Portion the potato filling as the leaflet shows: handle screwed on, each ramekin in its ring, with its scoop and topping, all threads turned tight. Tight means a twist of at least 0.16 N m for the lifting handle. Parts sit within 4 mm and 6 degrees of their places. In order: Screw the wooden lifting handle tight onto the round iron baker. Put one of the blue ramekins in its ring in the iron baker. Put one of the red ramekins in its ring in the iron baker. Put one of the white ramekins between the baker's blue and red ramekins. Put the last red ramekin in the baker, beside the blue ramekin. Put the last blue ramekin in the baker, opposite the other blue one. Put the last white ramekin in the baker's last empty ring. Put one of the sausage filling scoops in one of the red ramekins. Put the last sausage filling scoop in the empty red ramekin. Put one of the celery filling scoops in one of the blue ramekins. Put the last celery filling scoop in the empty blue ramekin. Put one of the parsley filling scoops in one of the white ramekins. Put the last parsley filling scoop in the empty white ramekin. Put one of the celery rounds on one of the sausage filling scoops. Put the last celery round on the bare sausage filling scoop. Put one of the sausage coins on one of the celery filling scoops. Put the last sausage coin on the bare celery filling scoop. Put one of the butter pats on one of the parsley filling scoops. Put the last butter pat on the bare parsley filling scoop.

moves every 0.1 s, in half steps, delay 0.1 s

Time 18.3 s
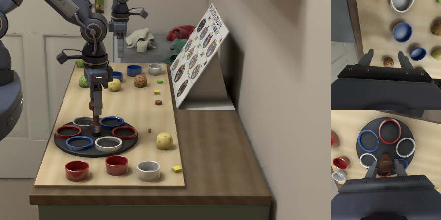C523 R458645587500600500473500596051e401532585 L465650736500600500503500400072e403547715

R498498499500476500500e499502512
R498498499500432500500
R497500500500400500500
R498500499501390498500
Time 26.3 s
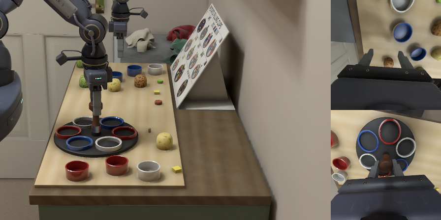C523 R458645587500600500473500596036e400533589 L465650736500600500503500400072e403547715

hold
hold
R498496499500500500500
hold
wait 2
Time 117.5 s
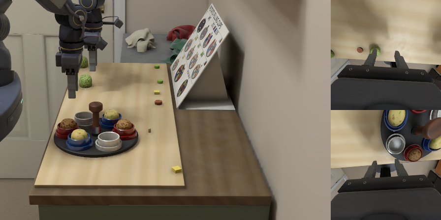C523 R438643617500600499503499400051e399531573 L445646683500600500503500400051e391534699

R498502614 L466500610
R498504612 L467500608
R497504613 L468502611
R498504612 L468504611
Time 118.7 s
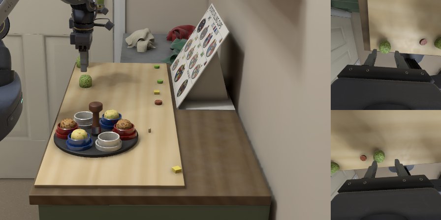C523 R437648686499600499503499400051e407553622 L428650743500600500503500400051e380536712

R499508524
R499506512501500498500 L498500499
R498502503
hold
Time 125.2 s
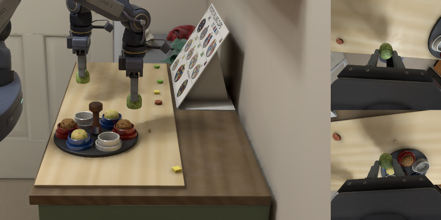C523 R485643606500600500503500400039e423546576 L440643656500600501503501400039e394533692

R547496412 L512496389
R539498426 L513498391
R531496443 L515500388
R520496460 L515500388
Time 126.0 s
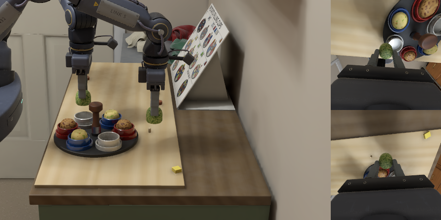C523 R498642582500600500503500400039e428551566 L446643610500600501503501400039e410540664

L501506476
L499504489
L499502494
hold
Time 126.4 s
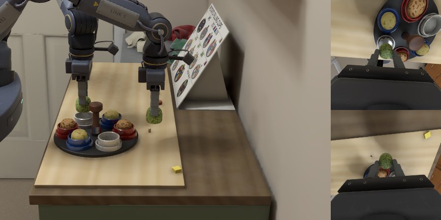C523 R498642582500600500503500400039e428551566 L447645604500600500503500400039e412542659

L499500502
hold
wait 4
R499498504 L499498504
hold
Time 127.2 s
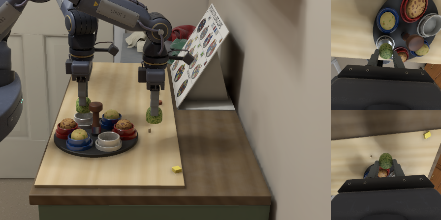C523 R498642583500600500503500400039e428551566 L447645603500600500503500400039e413542659

hold
hold
L498522503
L498542503
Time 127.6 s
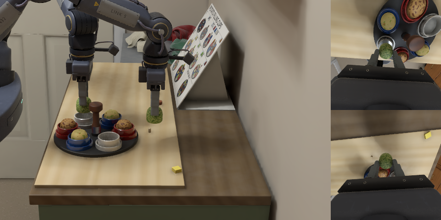C523 R498642583500600500503500400039e428552566 L447645604500600500503500400039e413542659

L500544503
L499532502
L499520502
L497510500
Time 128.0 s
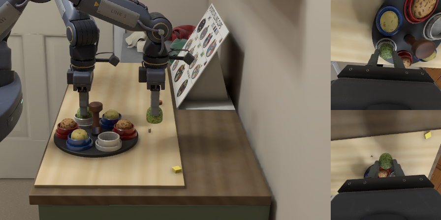C523 R498642583500600500503500400039e428552566 L447654604500600500503500400039e416545656

hold
L499500502
L499500502
hold
hold
L497500500500500500510
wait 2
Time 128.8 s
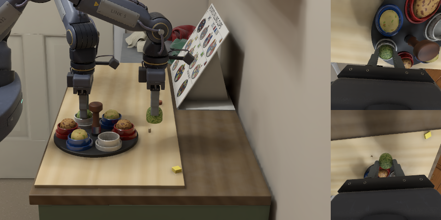C523 R498642583500600500503500400039e428552566 L447655604500600500503500400039e416546656

hold
hold
hold
R487496497 L499486502
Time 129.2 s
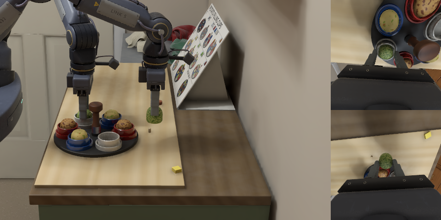C523 R498642583500600500503500400039e428552566 L447655604500600500503500400049e416546655

R467494490 L499466502
R445492480 L508456519
R425492473 L525464549
R419494471 L539478578
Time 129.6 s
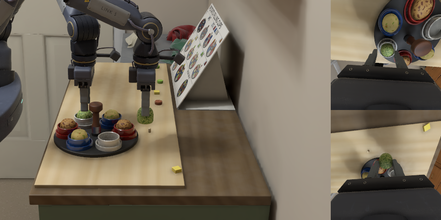C523 R490642580500600500503500400039e423547564 L449649607500600500503500400049e414544658

R416498468 L550484593
R422502470 L551488597e509500564
R434506475 L553492596e509504560
R449510481 L554496597e509506554
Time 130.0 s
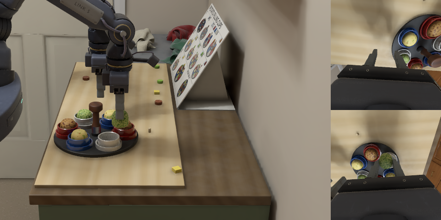C523 R474642573501600500503500400039e412539558 L459646626500600500503500400049e415542671

R467512487 L554496597e507508550
R482510494 L550496596e506510548
R491506498 L550498596e509514544
R497502500 L551498597
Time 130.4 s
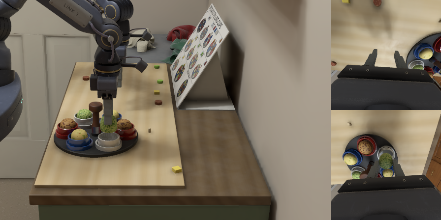C523 R468644571500600500503500400039e408537556 L471645646500600500503500400049e416544682

L553498596
R497500500 L554500597
L551502597
L551502594
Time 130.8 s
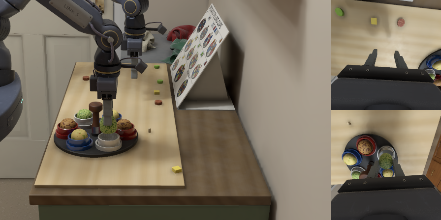C523 R467645571500600500503500400039e408537556 L482645667499600500503500400049e418548691

L551502594
L551504594
L551506594
L549508590
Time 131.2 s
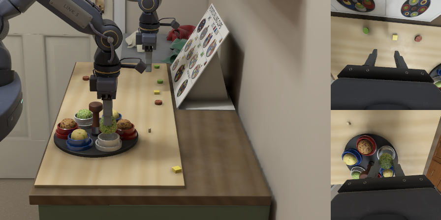C523 R467645571500600500503500400039e408537556 L494646687499600500503500400049e422554698

L542510577
L530510556
R498498499 L519508537
L510506520
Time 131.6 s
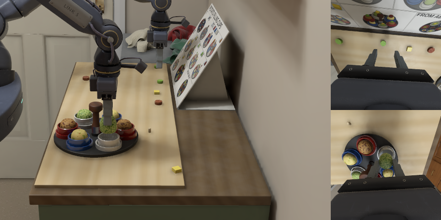C523 R468645571500600500503500400039e408537556 L502649702499600500503500400049e428563702

L504506511
hold
hold
L498498499
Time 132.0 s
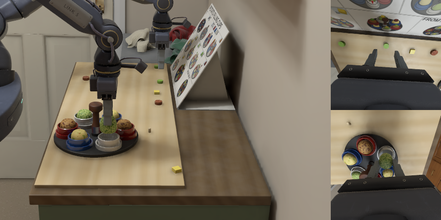C523 R468645571500600500503500400039e408537556 L503650704500600500503500400049e429566703

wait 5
L497498498
hold
hold
hold
R500522497 L497522498500500500497
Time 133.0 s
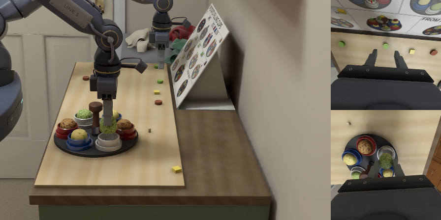C523 R468645571500600500503500400039e408537556 L503650704500600500503500400049e429565703

R499544494 L497546498
R500544497 L496554499
R498530499 L497548500
R497518500 L497536500
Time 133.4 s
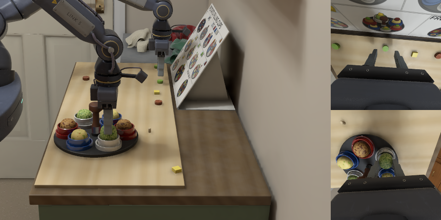C523 R468652570500600500503500400039e412540556 L503658703499600500503500400049e431568703

R497512500 L498528499501500498497
L498516499
L498510499500500500497
R498500499
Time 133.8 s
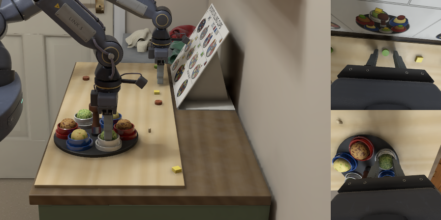C523 R468655571500600500503500400039e414541557 L503664703500600501503501400043e432571703

L498500499498500499497
hold
L497498500500500500497
hold
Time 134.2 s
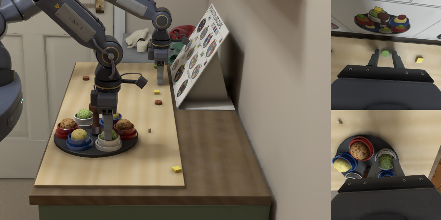C523 R468655570500600500503500400039e414541557 L503665703500600500503500400037e432571704

L498498499500500500497
hold
hold
L497498500500500500494
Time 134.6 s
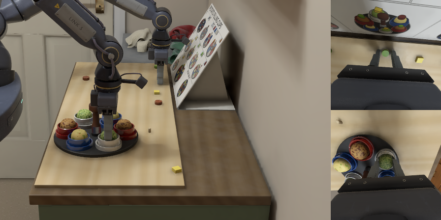C523 R468655570500600500503500400039e414541557 L503665703500600500503500400031e432572703

hold
hold
hold
L498498499500500500497
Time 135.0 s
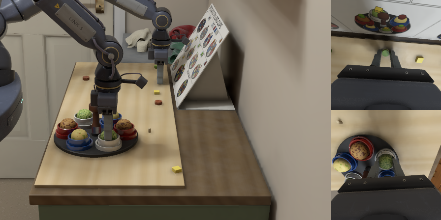C523 R468655570500600500503500400039e414541557 L503665703500600500503500400025e432572703

hold
L498500499500500500497
hold
hold
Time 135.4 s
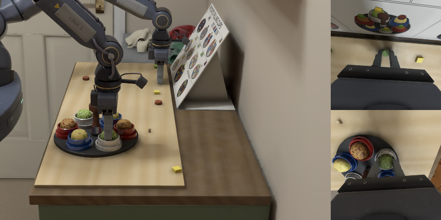C523 R468655570500600500503500400039e414541557 L503665703500600500503500400020e432572703

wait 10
R497500500500500500510
hold
hold
hold
hold
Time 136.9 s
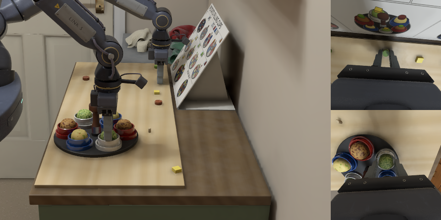C523 R468655571500600500503500400049e414541557 L503665703500600500503500400020e432572703

R498498499
R498486499 L498488496
R498466499 L496468489
R511454489 L490454467
R536456467 L483454439
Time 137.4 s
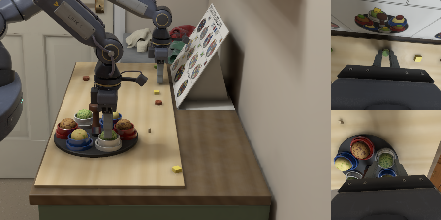C523 R468652570500600500503500400049e412539556 L503663702500600500503500400020e432570703

R559466447 L480460414e489464471
R571476433 L477466399e490466464
R575484432 L475472395e492470458
R578488431 L474474392e494474455
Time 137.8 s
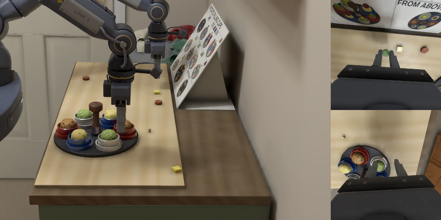C523 R479644561500600500503500400049e414542553 L499654686500600500503500400020e429562697

R574490436 L473474391e495476454
R561492443 L473478394500500500500e498482453
R547494455 L474480389
R530496470 L473482391
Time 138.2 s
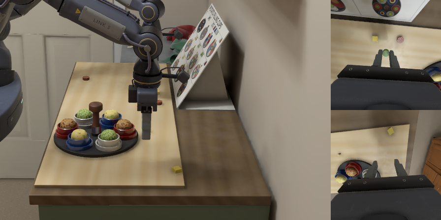C523 R495642547499600500503500400049e423551550 L494649663500600500503500400020e427556687

R515498487 L473484391
R505498496 L473484391
R500498500 L473486394
L471486390
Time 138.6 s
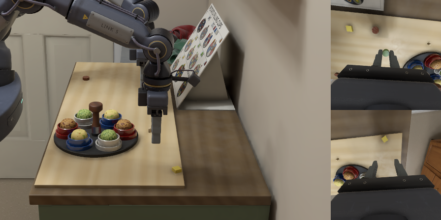C523 R499642543500600500503500400049e426554549 L489646640500600500503500400020e427554676

L471488390
L473490391
L473492391
L474494392
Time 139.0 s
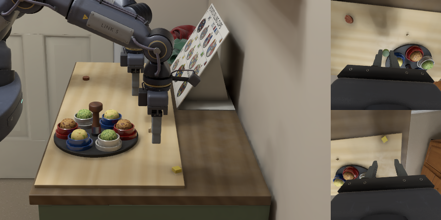C523 R499642543500600500503500400049e426554549 L483644616500600500503500400020e427555662

L475496401
L478498413
L481502433
L487504457
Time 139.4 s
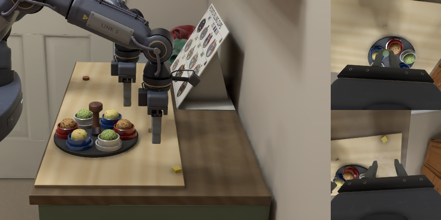C523 R499642543500600500503500400049e426554549 L478643594500600500503500400020e426559648

L493504477
L496504489
L498502496
hold
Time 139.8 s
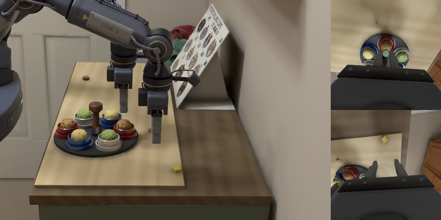C523 R499642543500600500503500400049e426554549 L477644588500600500503500400020e426562643

hold
L498500503
hold
hold
hold
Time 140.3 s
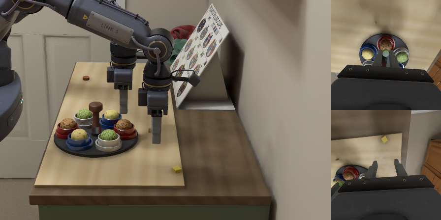C523 R499642543500600500503500400049e426554549 L477645588500600500503500400020e426562643

hold
hold
R499496504 L498498503
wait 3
L499514502
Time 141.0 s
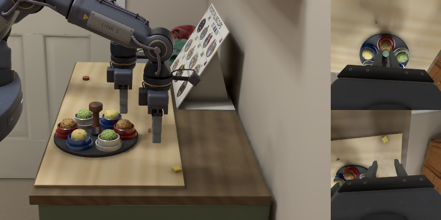C523 R499642543500600500503500400049e426554549 L477645588500600500503500400020e426562643

L500528503
L500530503
L499520502
L499512502
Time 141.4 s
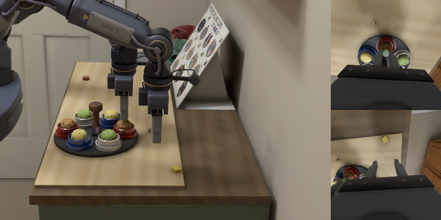C523 R499642543500600500503500400049e426554549 L477650588500600500503500400020e427564642

L498506503
L498504503
hold
hold
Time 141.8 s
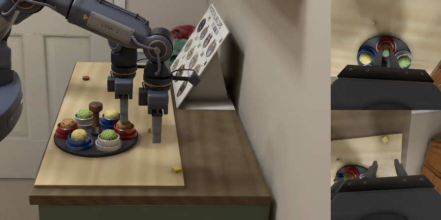C523 R499642543500600500503500400049e426554549 L477651588500600500503500400020e427564642

hold
hold
R498498503500500500497 L497498500500500500511
hold
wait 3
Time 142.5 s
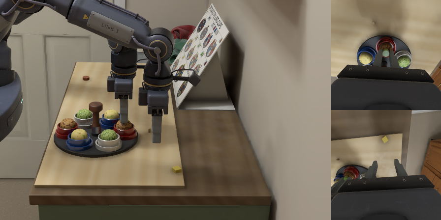C523 R499642543500600500503500400049e426554549 L477651588500600500503500400020e427565642

R497498500500500500497
hold
R499498502500500500497
hold
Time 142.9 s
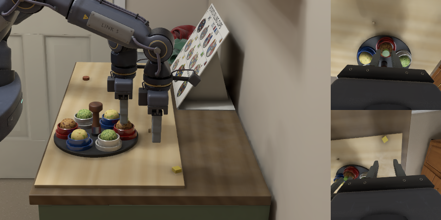C523 R499642543500600500503500400043e426554549 L477651588500600500503500400031e427565642

R498498503500500500497
hold
hold
L498486503
